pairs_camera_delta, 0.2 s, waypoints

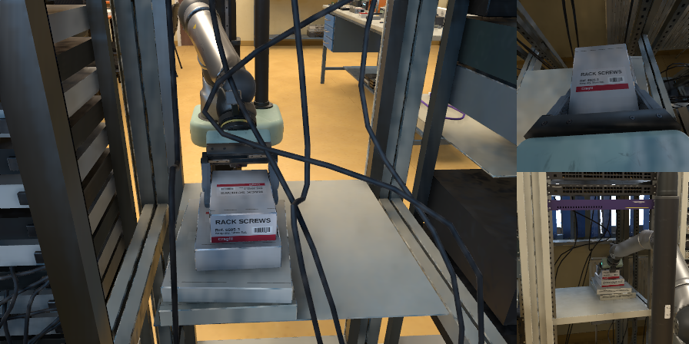R -29 44 701, 6 91 -41, -100 3 -8, 100. Base. Camera 468, 1 -90 -43

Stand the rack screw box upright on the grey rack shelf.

position x=+0 y=-1 z=+0 rotation rx=-0.1 ry=+0.1 rz=+0.0 grip=-11
